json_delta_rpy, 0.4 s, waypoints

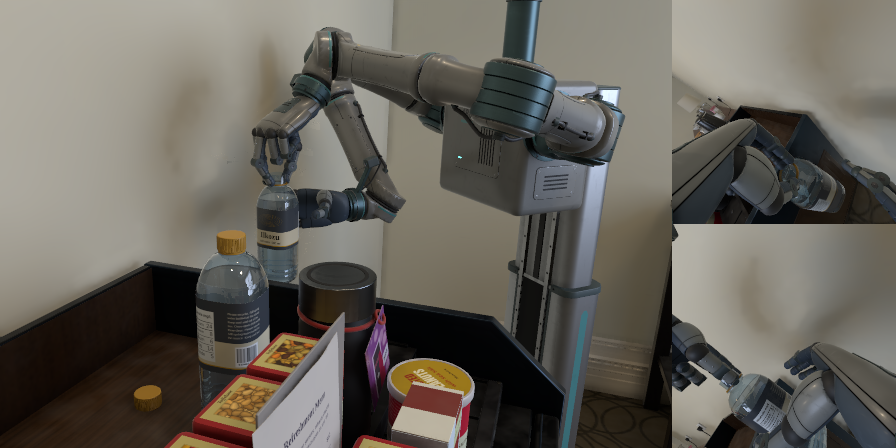R 513 -14 174, 74 67 -1, 67 -74 0, 92, tips 15 -6 122, 21 100 120, 4 101 123, -12 101 120, -28 99 100. L 549 19 243, -1 0 -100, -97 -26 1, 18, tips 15 -29 121, 23 -61 122, 7 -64 123, -8 -28 65, -17 -31 56. Camera 859 939 447, -40 -87 -28, -91 41 2

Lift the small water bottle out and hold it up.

{"right": {"position": {"x": 41.9, "y": 39.7, "z": -0.5}, "rotation": {"roll": -0.1, "pitch": 0.0, "yaw": 0.0}, "grip": 0.88, "thumb": {"thumb_x": 0.0, "thumb_y": 7.5, "thumb_z": 0.0}, "index": {"index_x": 0.0, "index_y": 2.9, "index_z": -0.6}, "middle": {"middle_x": 0.0, "middle_y": -7.5, "middle_z": 0.0}, "ring": {"ring_x": 0.0, "ring_y": -6.1, "ring_z": -0.1}, "little": {"little_x": 0.0, "little_y": -3.6, "little_z": 2.3}}, "left": {"position": {"x": -0.5, "y": 0.4, "z": 1.9}, "grip": 0.03, "thumb": {"thumb_x": 2.2, "thumb_y": -26.7, "thumb_z": -11.9}, "index": {"index_x": -1.0, "index_y": 12.0, "index_z": -3.0}, "middle": {"middle_x": -1.0, "middle_y": 15.5, "middle_z": -7.1}, "ring": {"ring_x": -0.2, "ring_y": -0.1, "ring_z": -0.7}, "little": {"little_x": 0.5, "little_y": 0.0, "little_z": 0.7}}}
